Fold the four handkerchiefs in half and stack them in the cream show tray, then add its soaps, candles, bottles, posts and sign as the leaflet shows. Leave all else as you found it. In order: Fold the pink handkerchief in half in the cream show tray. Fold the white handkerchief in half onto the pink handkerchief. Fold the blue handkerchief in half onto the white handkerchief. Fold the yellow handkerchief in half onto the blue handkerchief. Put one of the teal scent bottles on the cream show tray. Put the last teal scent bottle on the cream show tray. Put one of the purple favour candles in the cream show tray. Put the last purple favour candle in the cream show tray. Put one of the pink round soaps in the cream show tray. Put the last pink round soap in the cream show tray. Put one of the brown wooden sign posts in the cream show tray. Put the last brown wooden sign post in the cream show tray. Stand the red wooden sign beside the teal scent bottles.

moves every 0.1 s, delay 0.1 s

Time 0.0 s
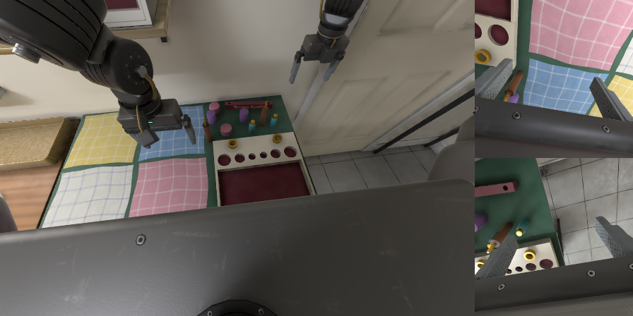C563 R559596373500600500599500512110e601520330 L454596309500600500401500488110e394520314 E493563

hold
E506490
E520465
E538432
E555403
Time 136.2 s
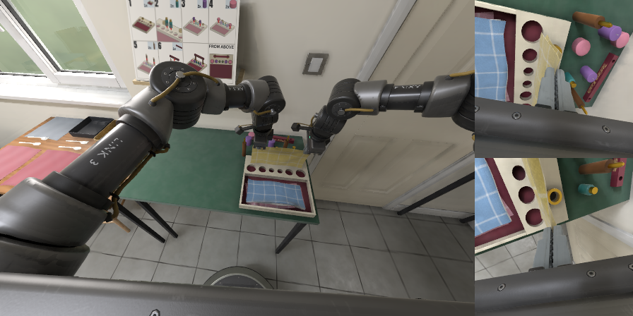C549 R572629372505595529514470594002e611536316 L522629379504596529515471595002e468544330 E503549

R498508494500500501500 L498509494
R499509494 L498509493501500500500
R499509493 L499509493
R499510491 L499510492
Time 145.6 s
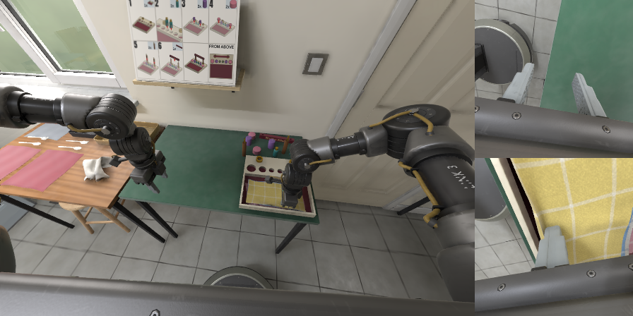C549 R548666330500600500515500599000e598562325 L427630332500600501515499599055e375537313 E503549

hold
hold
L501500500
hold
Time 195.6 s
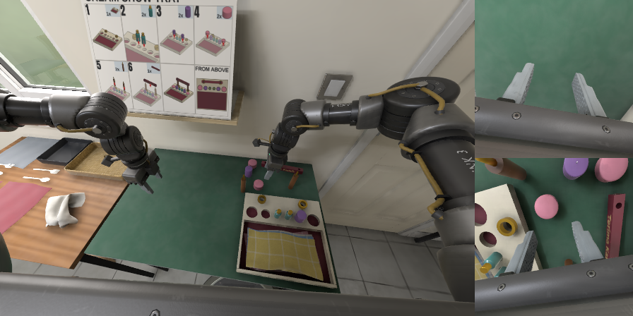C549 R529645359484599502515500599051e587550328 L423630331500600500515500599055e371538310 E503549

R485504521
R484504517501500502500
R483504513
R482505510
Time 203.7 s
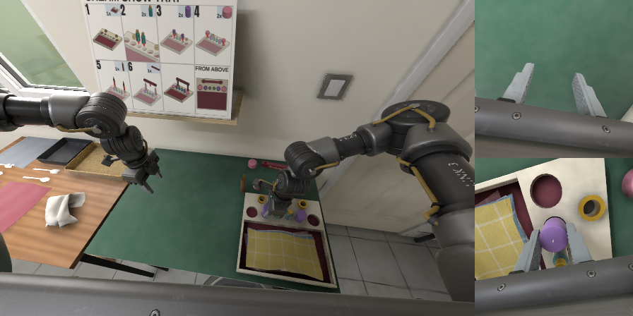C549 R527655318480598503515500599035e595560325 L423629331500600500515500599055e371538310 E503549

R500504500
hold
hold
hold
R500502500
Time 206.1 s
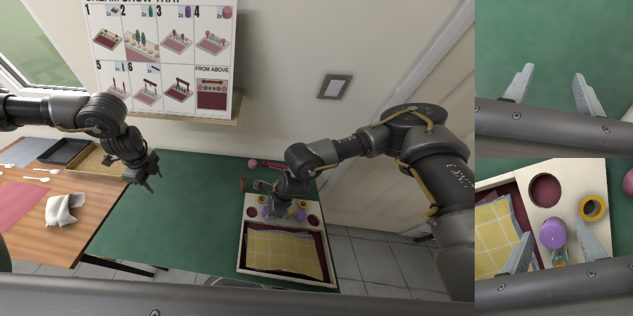C549 R528654318480598503515500599059e596559325 L423630331500600500515500599055e371538310 E503549

R500480507
R499483514500500499500
R498489519499500498500
R498496522499500497500e490489503
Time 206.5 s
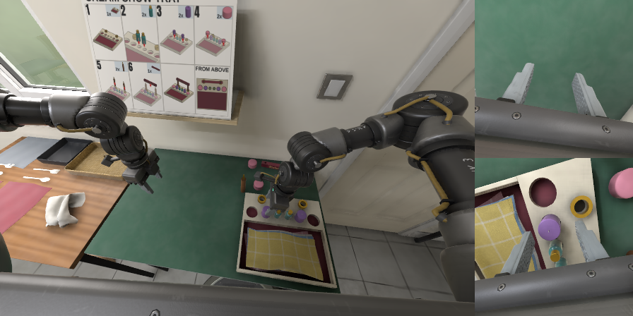C549 R527646322481598503515500599059e596553325 L423630331500600500515500599055e371538310 E503549

R498500526499500496500
R498500529500500495500
R497499529500500495500
R497500528499500495500
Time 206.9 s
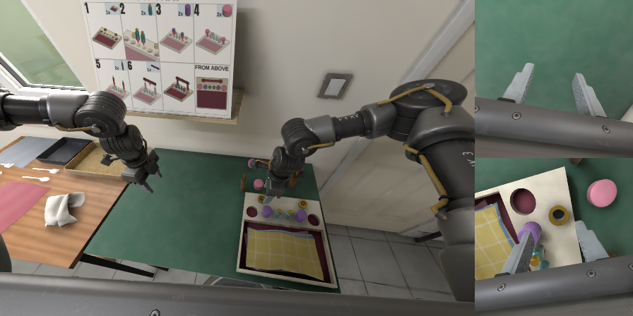C549 R527645333487599502515500599059e589549327 L423629331500600500515500599055e371537310 E503549

R497501527499500495500
R497503525500500495500
R497505523500500495500
R497507520500500495500
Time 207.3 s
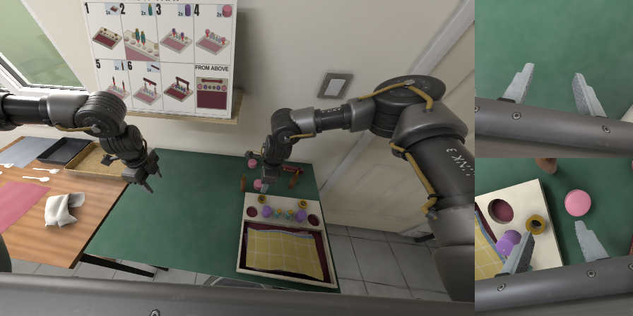C549 R525646343493600501515501599059e583549329 L423629331500600500515500599055e371537310 E503549

R497509518500500496500
R497510516500500497500
R498512513500500498500
R498512510e489504502
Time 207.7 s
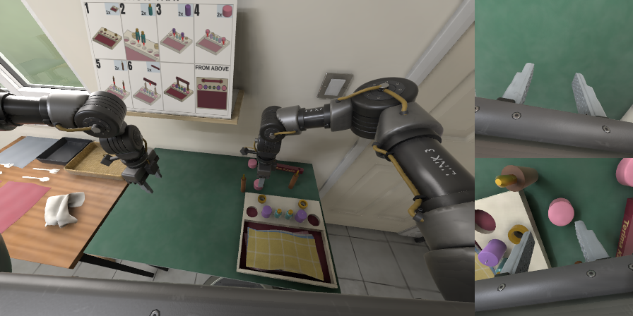C549 R524650352500600500515500599059e573552330 L423629331500600500515500599055e371537310 E503549

R498507505e494502501
hold
R500501499
hold
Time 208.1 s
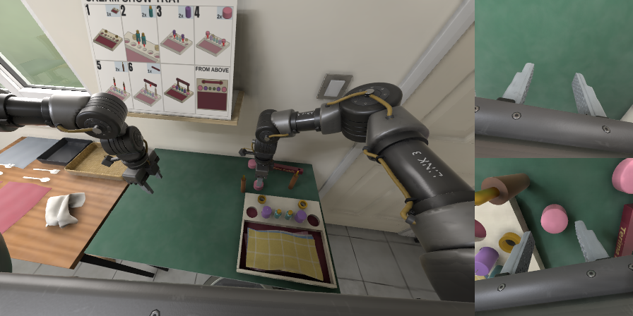C549 R523653354500600500515500599059e571553331 L423630331500600500515500599055e371538310 E503549

hold
R500503500
R501506500
R501510500
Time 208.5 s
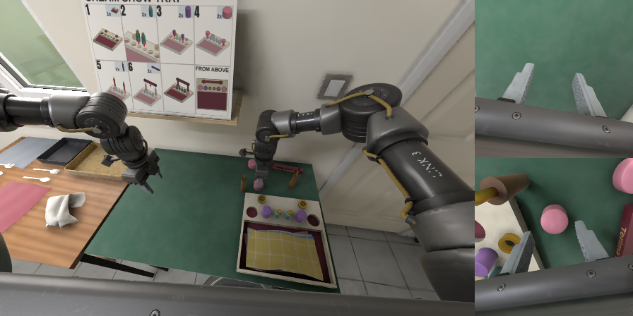C549 R523654354500600500515500599059e571554331 L423630331500600500515500599055e371538310 E503549

R501512500
R500514500
R500514500
R500514500
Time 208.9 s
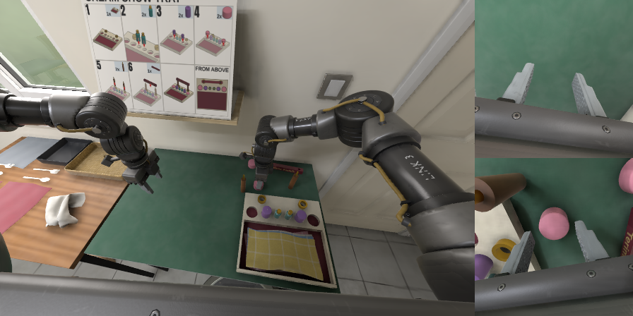C549 R524660354500600500515500599059e570559331 L423630331500600500515500599055e371538310 E503549

R500514500
R500511499
R501508499
R501504500
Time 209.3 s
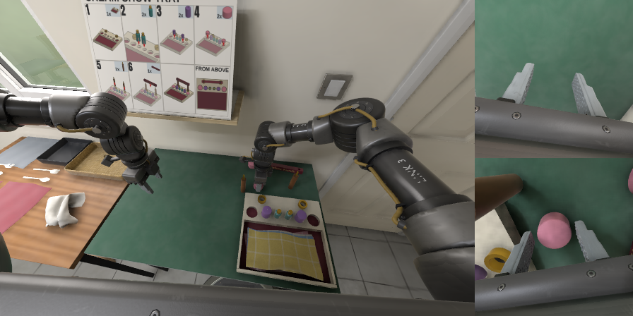C549 R524665354500600500515500599059e569562330 L423630331500600500515500599055e371538310 E503549

hold
R500500500
hold
R500500500500500500460
R500500500500500500460
R500500500500500500460
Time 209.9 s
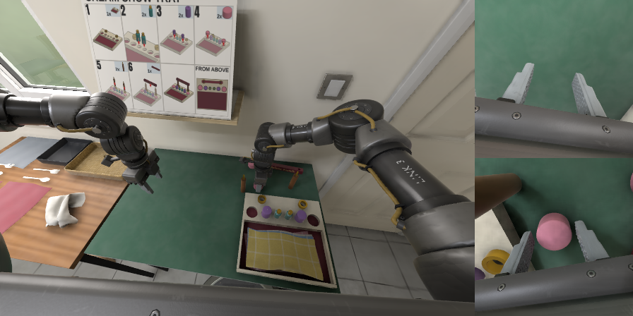C549 R524666354500600500515500599055e569563330 L423630331500600500515500599055e371538310 E503549

R500500500501500500460
R500500500501500500490
R500500500500500500490
R500500500500500500490
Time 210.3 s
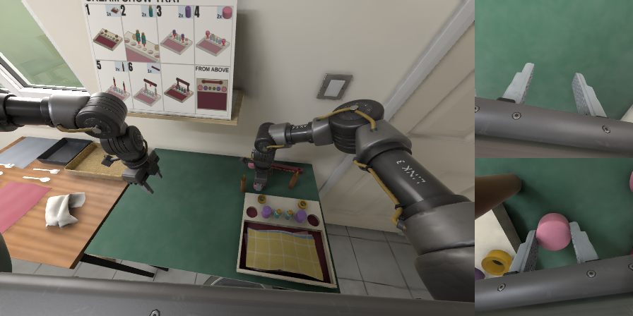C549 R524666354500600501515499599044e570563330 L423630331500600500515500599055e371538310 E503549

hold
hold
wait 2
R500495500
R500489499
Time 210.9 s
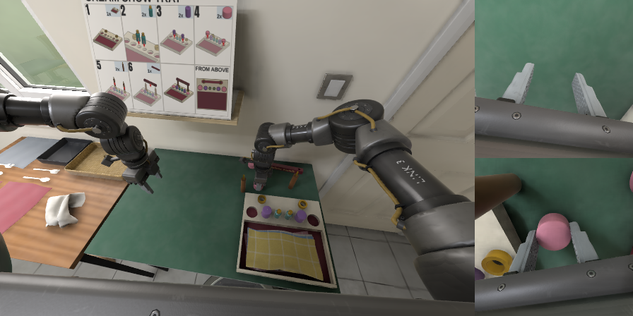C549 R524665354500600501515499599044e570562330 L423630331500600500515500599055e371538310 E503549

R501485499
R501484499
R501483499
R503483497e505485500
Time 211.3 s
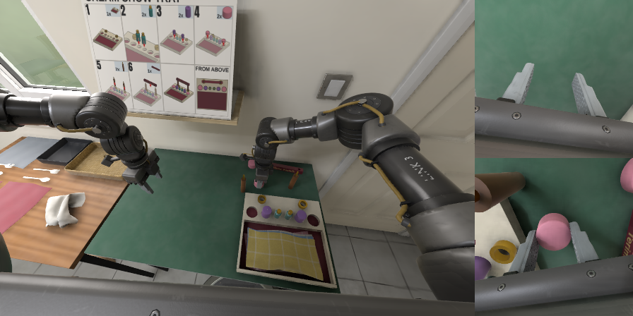C549 R524659354500600501515499599044e571559331 L423630331500600500515500599055e371538310 E503549

R507483493e510484499
R512484487e517485498
R517487483
R521489481
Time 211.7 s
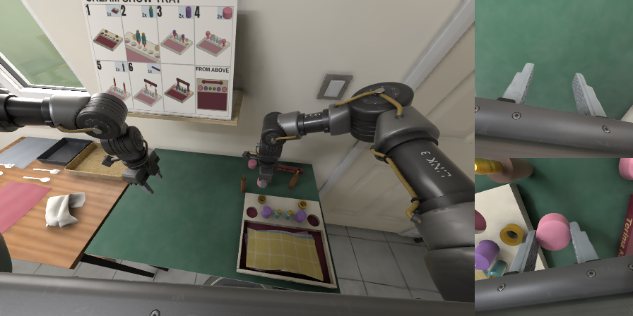C549 R529652349500600501515499599044e578552330 L423630331500600500515500599055e371538310 E503549

R522493482
R524496482499500500500
R525498483
R527498483
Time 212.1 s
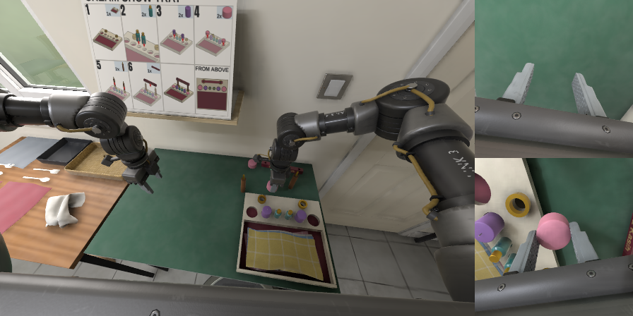C549 R539650341500600501515499599044e590550327 L423630331500600500515500599055e371538310 E503549

R529499483
R530499483e530495489
R530499483
R530499485
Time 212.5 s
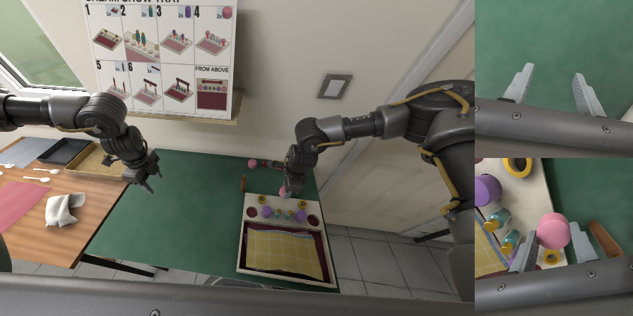C549 R551649334500600501515499599044e602549323 L423630331500600500515500599055e371538310 E503549

R531501486
R532501487
R531500487
R528500487
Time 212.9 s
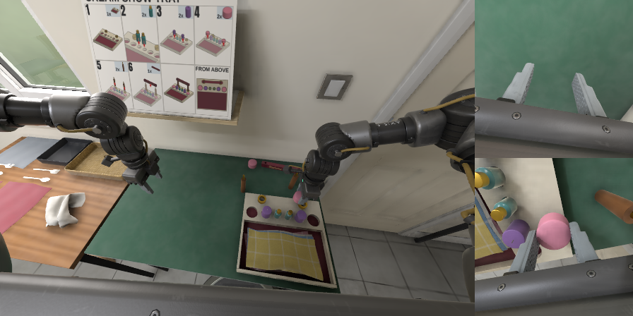C549 R563650329500600500515500599044e612549317 L423630331500600500515500599055e371538310 E503549

R523501486e522497485
R518502483
R513502479
R510503476
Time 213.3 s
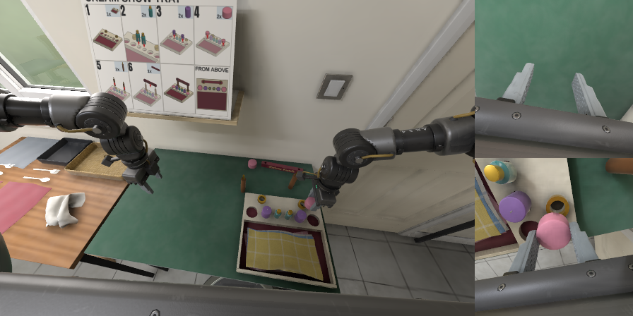C549 R573650321500600500515500599044e624549310 L423630331500600500515500599055e371538310 E503549

R506504477
R503505480
R500508486
R499511491
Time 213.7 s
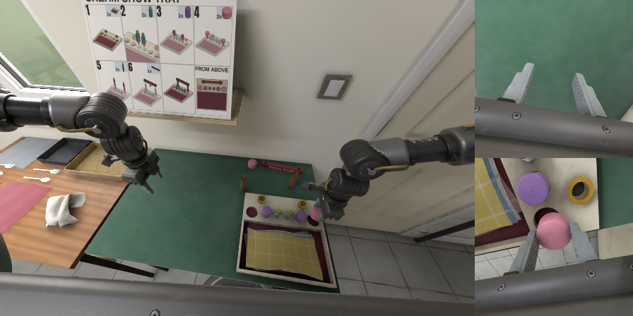C549 R575652313500600500515500599044e626551308 L423630331500600500515500599055e371538310 E503549

R499512494
R499511497
R499506498
R500502499
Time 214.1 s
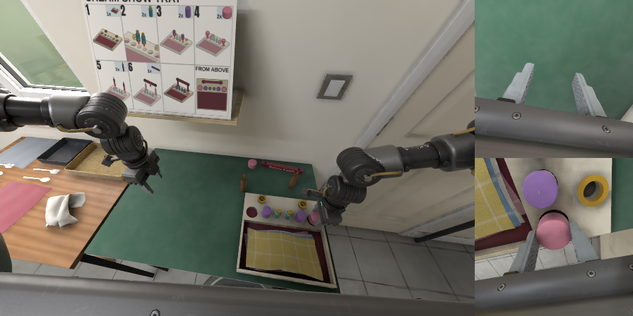C549 R574657311500600500515500599044e626555308 L423630331500600500515500599055e371538310 E503549

R500500500
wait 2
R500500501
R500501501
R500502501
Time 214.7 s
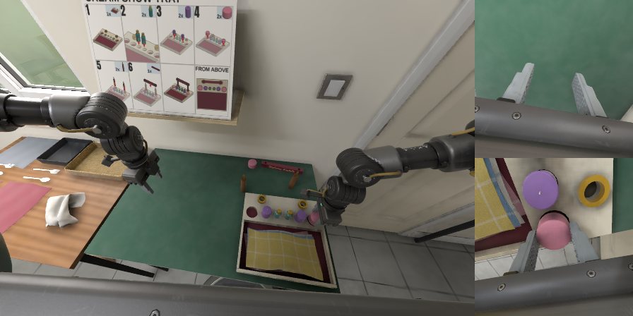C549 R574657311500600500515500599044e626556308 L423630331500600500515500599055e371538310 E503549

R500503500
R500504500
R500504500
R500504500
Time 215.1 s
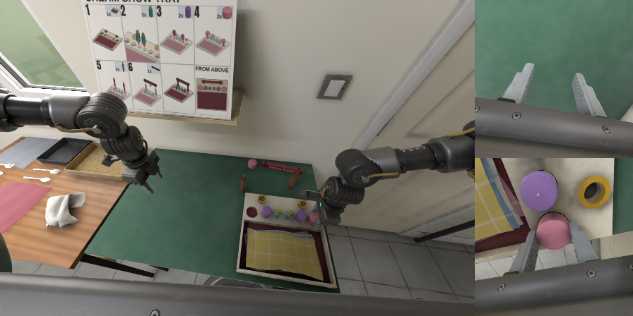C549 R574659311500600500515500599044e626557308 L423630331500600500515500599055e371538310 E503549

R500503499
R500502499
hold
hold
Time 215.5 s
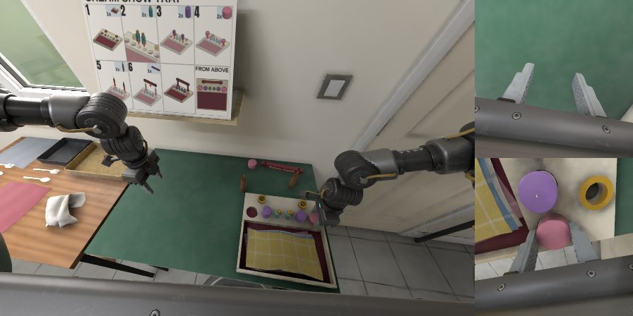C549 R574660311500600500515500599044e626558308 L423630331500600500515500599055e371538310 E503549

hold
R499502500
R500505500
R500506500
R500505500e500502501
